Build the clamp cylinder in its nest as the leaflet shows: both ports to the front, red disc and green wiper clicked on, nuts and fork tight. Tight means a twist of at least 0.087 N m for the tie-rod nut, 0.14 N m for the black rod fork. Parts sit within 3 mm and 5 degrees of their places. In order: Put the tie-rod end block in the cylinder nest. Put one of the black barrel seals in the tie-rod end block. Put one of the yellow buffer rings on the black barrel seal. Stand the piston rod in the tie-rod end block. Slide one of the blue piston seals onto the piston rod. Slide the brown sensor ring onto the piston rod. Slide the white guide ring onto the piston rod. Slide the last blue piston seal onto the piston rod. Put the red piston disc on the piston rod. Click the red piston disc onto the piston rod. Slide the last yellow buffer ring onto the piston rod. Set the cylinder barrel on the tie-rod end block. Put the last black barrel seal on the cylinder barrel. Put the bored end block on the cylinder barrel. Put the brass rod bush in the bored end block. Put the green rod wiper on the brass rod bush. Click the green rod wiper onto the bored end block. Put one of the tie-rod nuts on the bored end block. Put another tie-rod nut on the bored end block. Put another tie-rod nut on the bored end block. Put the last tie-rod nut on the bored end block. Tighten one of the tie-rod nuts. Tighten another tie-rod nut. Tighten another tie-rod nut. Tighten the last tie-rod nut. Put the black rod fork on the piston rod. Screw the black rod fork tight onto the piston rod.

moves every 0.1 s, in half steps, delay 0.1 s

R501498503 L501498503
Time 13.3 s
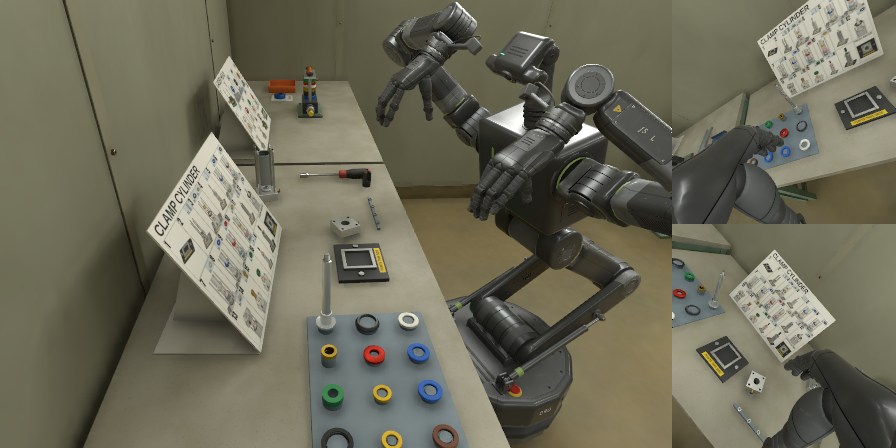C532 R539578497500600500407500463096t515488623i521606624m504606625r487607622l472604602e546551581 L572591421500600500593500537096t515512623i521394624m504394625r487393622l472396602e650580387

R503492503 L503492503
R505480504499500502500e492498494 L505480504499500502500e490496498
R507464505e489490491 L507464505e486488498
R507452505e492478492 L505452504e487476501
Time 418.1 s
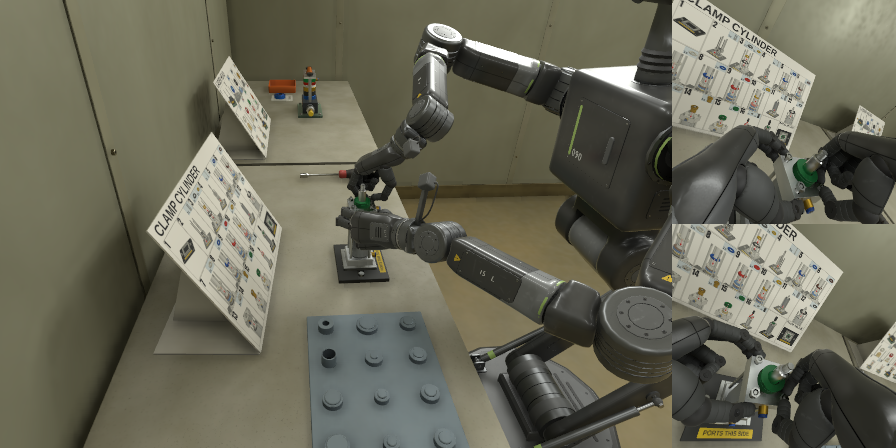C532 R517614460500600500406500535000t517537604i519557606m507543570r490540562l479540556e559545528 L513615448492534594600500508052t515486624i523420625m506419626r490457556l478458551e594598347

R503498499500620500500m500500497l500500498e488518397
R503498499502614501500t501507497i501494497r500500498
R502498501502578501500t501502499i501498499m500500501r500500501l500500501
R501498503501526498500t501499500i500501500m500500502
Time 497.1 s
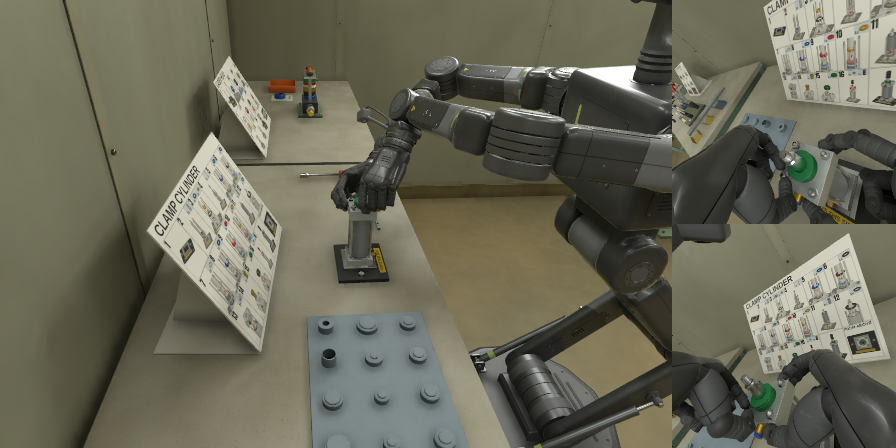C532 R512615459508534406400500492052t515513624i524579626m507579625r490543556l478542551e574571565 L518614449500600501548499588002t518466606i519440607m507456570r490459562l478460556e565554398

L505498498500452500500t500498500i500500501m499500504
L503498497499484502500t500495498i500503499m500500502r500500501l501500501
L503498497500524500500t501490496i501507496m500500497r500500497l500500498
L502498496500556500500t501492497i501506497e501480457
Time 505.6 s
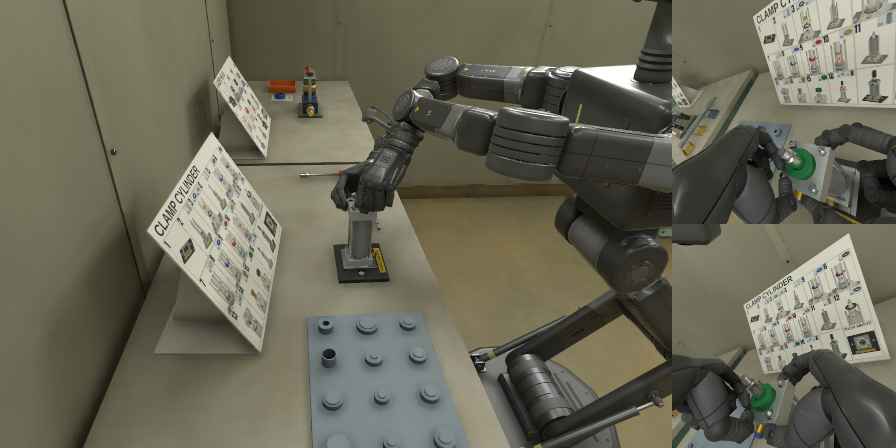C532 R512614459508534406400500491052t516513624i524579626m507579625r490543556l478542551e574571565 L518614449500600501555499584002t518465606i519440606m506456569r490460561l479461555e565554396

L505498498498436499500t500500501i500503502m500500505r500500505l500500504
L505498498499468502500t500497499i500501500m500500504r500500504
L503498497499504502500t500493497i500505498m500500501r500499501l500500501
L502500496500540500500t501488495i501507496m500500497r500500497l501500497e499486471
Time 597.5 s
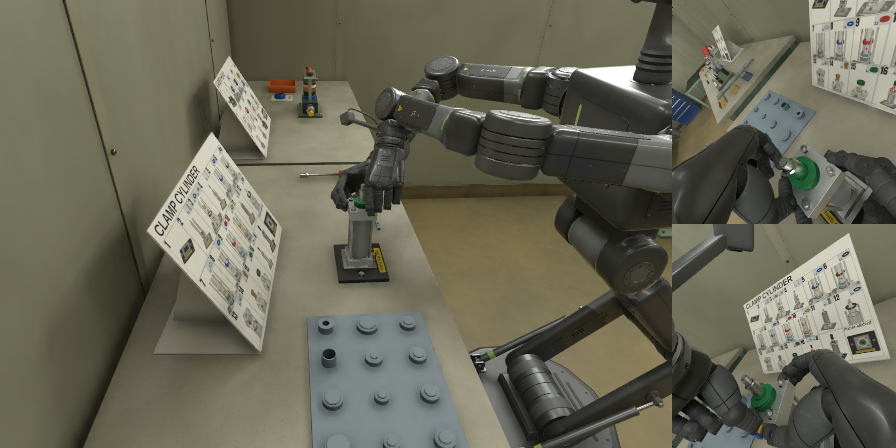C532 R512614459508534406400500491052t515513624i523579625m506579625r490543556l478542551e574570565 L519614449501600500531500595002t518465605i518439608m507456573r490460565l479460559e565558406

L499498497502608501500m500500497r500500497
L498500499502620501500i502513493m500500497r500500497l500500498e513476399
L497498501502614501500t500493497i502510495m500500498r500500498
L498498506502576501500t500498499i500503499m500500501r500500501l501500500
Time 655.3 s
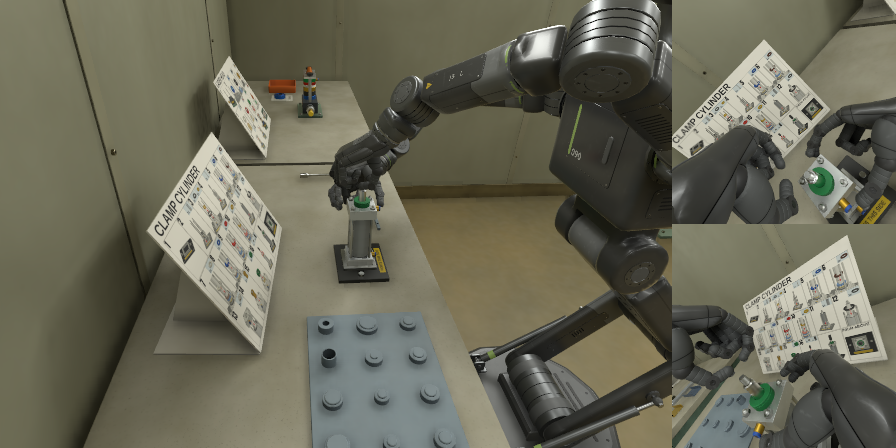C532 R512614460508534406400500492074t515502625i524591625m506591625r490540566l478539560e577578567 L507602448501600499598499480005t517468606i518438608m506457574r490460566l479461559e579520388

Rt500503500i500495500m500495500 L502518496e491518492
Rt500503500i500495500m500495500 L503518499e491520492
R503498499t500503500i500495500m500495500 L503520499e489524491
Rt500503500i500495500m500495500 L503520499501500503500e489524491
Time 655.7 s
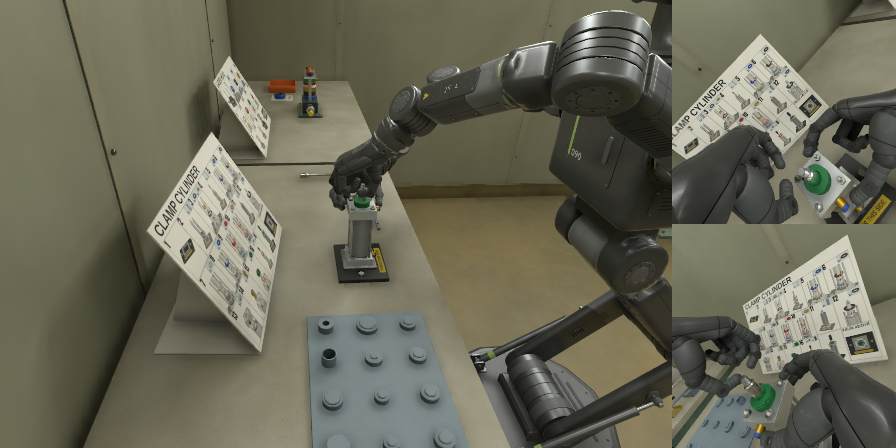C532 R511614460508534406400500492064t515506625i523584625m506585625r490540566l478539560e577577567 L507606448501600499598499480005t517468606i518438608m506457574r490460566l479461559e577525386

Rt500503500i500495500m500495500 L503520499e491522492
Rt500503500i500495500m500495500 L503516499e491522492
Rt500504500i501500500m500499500 L503510499e495512496
Ri500501500m500501500
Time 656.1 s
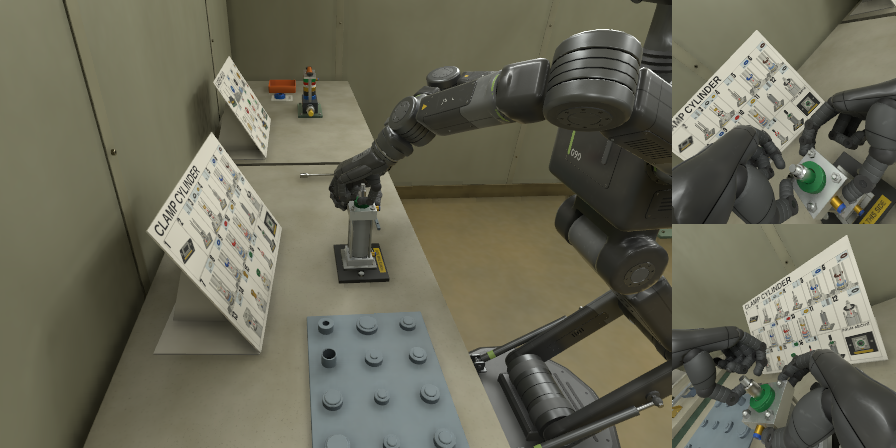C532 R511614460508534406400500492057t515509625i524580626m506580625r490540566l478539560e577577567 L507610448500600500598500480005t517468606i518438608m506457574r490460566l479461559e575529384

Rt500500499i500499500m500499500
Rt500512499i499491499m500492498r500500498l501500499 L503498497
Rt501526496i499485498m500485497r500500497l501500497
Rt502536493i498481497m499481495
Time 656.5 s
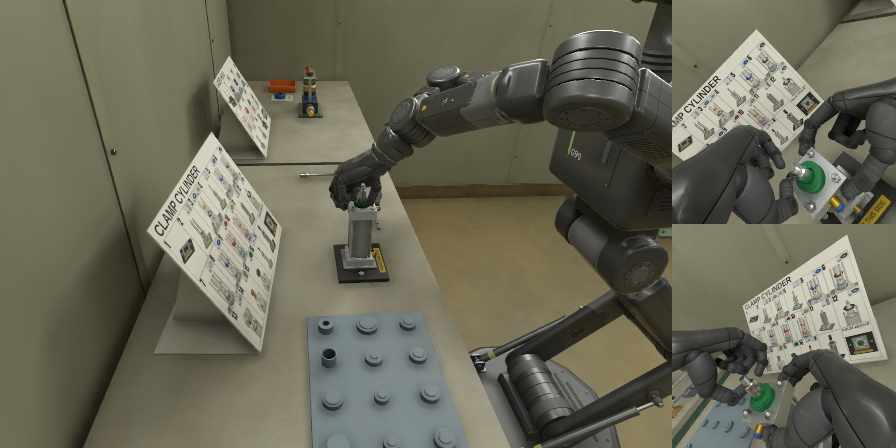C532 R511614460508534406400500492054t515511624i524580625m506580625r490540566l479539559e577577567 L507610448500600500598500480005t517468606i518438608m506457574r490460566l479461559e575529384

Rt503535492r500500497l501500497
Rt503537491i498480496m499481495r500500497l501501497
hold
Rr500500497l500500498 L502498501
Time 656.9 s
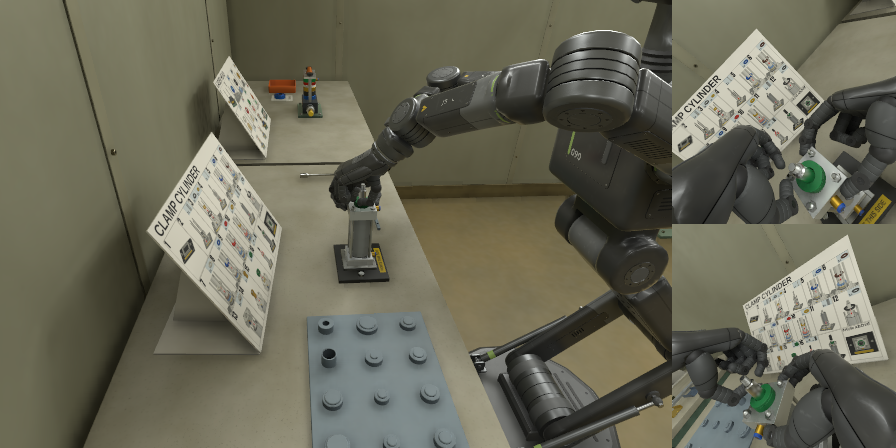C532 R511614460508534406400500492052t515512624i523579625m506579625r490540562l479540555e577577567 L507610448500600500598500480005t517468606i518438608m506457574r490460566l479461559e575529384

Rr500500497l500500498
hold
hold
Rr500501498l500501498 L503504497501502498500
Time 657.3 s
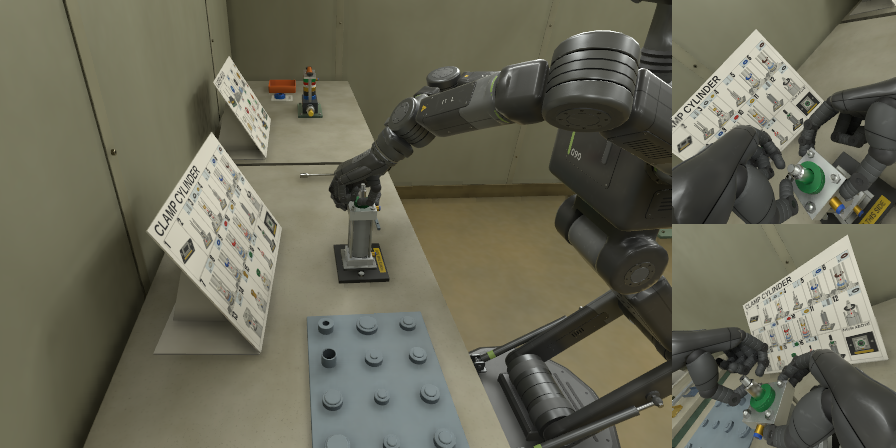C532 R511614460508534406400500492052t515512625i523579625m506579625r490540559l479540553e577577567 L507610448500600500598500480005t517468606i518438608m506457574r490460566l479461559e575530384

L503512497e493520491
L503516497e490528487
Rr500501499l500501499 L502516496e491526490
Le493518495
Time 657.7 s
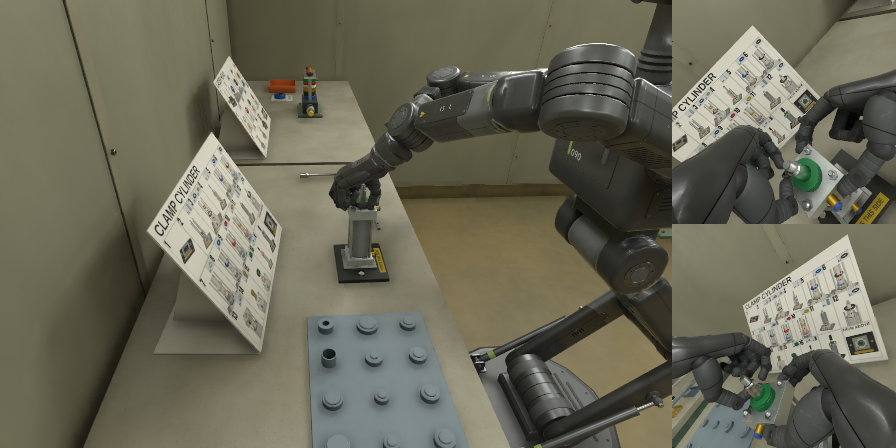C532 R511614460508534406400500492052t515512625i523579625m506579625r490541557l479541551e577577567 L507613448501600500598499480005t517468606i518438608m506457574r490460566l479461559e573533383

hold
Rr499502499
hold
L503500499
Lt500496500i500505500
hold
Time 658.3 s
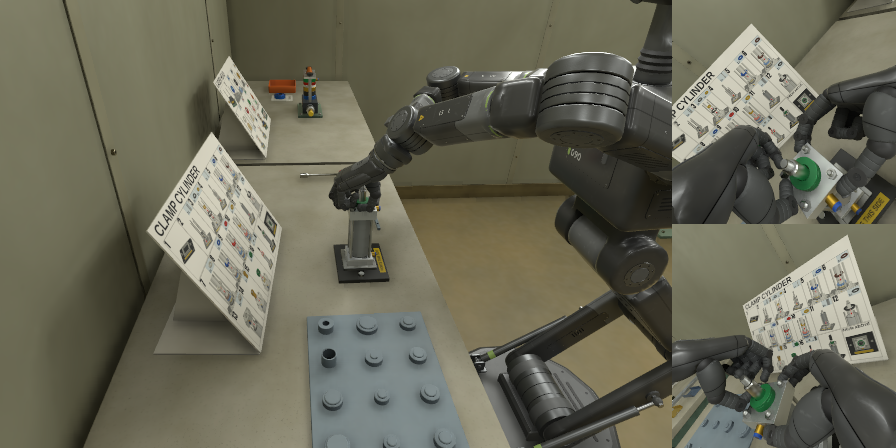C532 R511614460508534406400500492052t515512625i523579625m506579625r490543556l478542551e577577567 L507614448501600500598500480005t517467606i518438608m506457574r490460566l479461559e573535382

Lt500496500i499500500e497514492
L503498499500506500500t500499500i500499499
L503498499500522500500t501497497i502507496m500500499r500500499l500500499
L501498498500546500500t502491495i503514493m500500497r500500497l500500497
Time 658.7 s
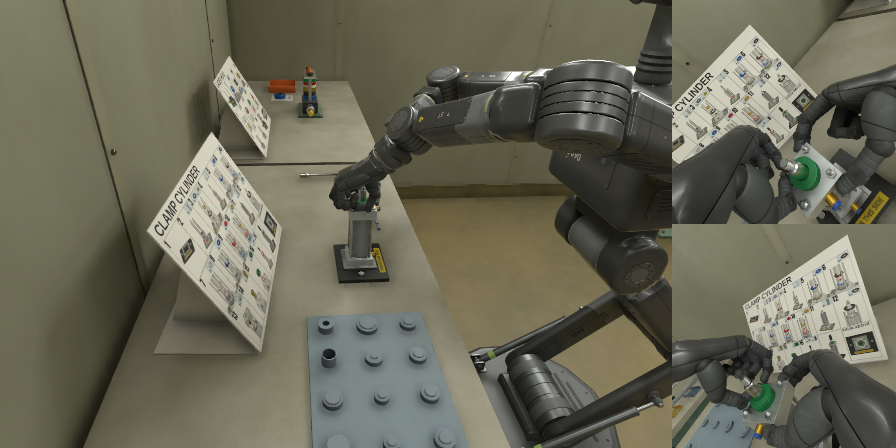C532 R511614460508534406400500492052t515512625i523579625m506579625r490543556l478542551e577577567 L507614448501600500597499477001t517464606i518439608m506457574r490460566l479461559e573536381

L503498499502562501500t502486492i504518490
L504500502502570501500t501486492i503518489m500500497r500500497l501499497
L506500502502570501500m500500497r500500497l501499498
L505500504500572500500m500500497r500500497l501499498
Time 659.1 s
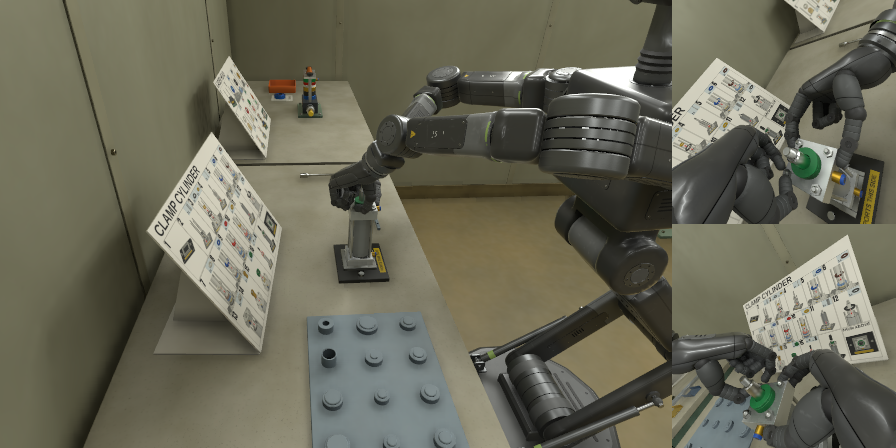C532 R512614460508534406400500492052t515512625i523578625m506579625r490543556l478542551e577577567 L506614447500600500579500439000t519463605i518440609m506457571r490460563l479460556e573543373

R503498499 L507500505501572498500m500500497r500500497l500500498
L508502506501572498500m500500497r500500497l500500498
Rt503538491i499483497m500483495 L510502507503560499500t500494497i502509495m500500499r500500499l500500499
L509500508502534501500t501503501i499494503m500500502r500500502l500500501
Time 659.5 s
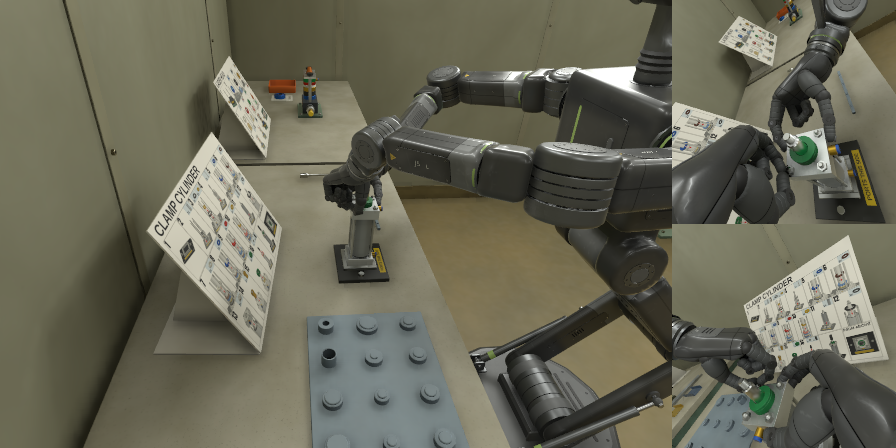C532 R512614460508534406400500491052t514509624i524576625m506577625r490543556l478542551e577577567 L506614447500600500543500410000t517458602i519447605m507457567r490460559l479460553e571557371

L510500507500512500500t501506502i498492504m500500502r500500502
Li498492503
L510502502499484497500t501503501i499495502e503480497
Rt504539490 L505500498498452499500e512446488
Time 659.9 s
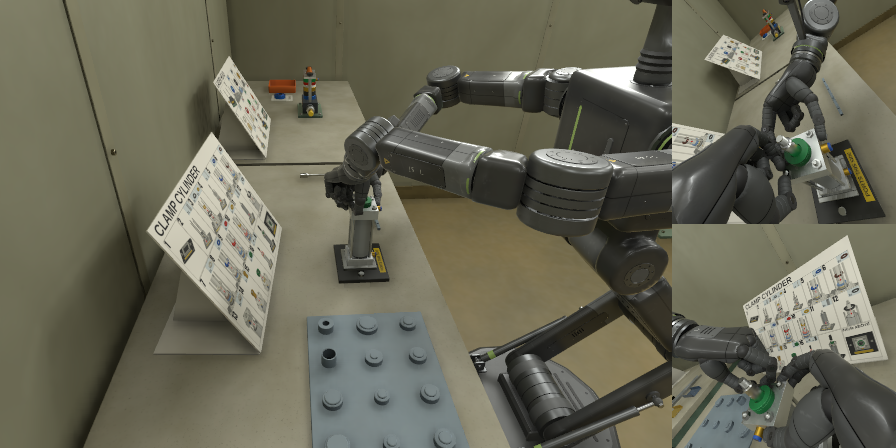C532 R512614460508534406400500492052t515510624i524577625m507577625r490543556l478542551e577577567 L507614448500600501535501406000t518464604i518441607m507457568r490460561l478460555e570560372

L503500497498430499500i500497502
L505500498500426500500i499497502e512420512
L505500498500428500500i499497502
L503500497500428500500
